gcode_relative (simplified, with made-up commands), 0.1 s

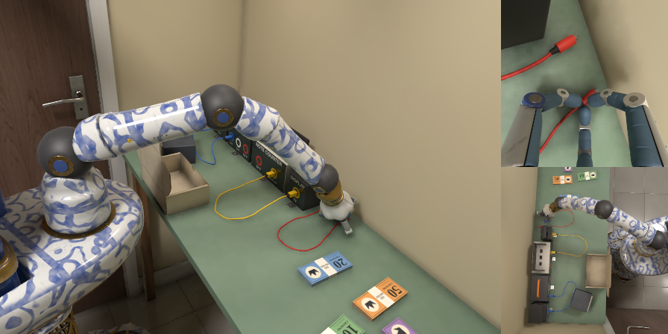R 623 -430 7, 56 -12 -82, 22 -93 28, 11, tips 0 -14 133, 12 7 133, -11 7 133. Base. Camera -314 -730 745, 70 49 -52, 60 -80 6

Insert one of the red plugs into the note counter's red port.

G91 G1 X0.0 Y0.0 Z0.0 A0.0 B0.0 C0.0 S0.0
M100 (thumb) 0.0 1.3 0.0
M100 (index) 1.4 0.5 0.1
M100 (middle) 1.3 -0.8 0.0
